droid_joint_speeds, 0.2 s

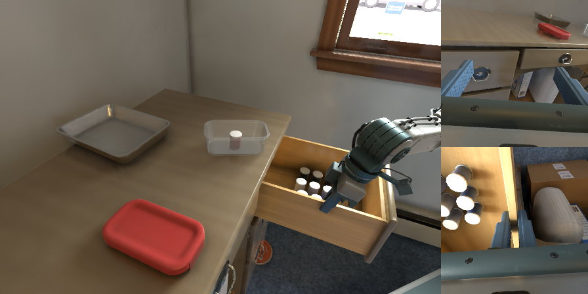R joints -22 17 127 4 -94 53, 330 -338 690, 18 -18 -97, 71 71 0, 9. L joints 36 12 45 97 -78 89, 744 185 803, 34 -94 -7, -93 -35 11, 110. Torso joints 701. Camera 721 -43 1155, -29 -76 -58, -94 35 2

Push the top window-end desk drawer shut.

[0.19, 0.30, -0.20, 0.29, 0.03, 0.11, 0.92, 0.00, 0.00, 0.00, 0.00, 0.00, 0.00, 0.00, 0.000]
